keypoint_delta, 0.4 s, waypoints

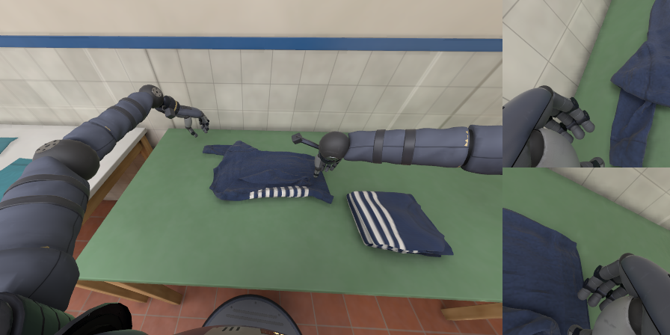R 251 462 433, 0 100 0, 52 0 86, 30, tips 15 24 124, 21 70 126, 4 69 126, -13 70 121, -27 71 109. L -223 417 623, 9 99 7, -80 12 -58, 30, tips 15 -24 124, 21 -69 125, 4 -69 125, -13 -70 122, -27 -72 109. Head 7 46. Camera 521, 0 72 70, 100 0 0

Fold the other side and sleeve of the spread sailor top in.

R494465556517504522500492530t500500500i500500500m500500500r500500500l500500500 L506514496512500504476495534t500500500i500500500m500500500r500500500l500500500
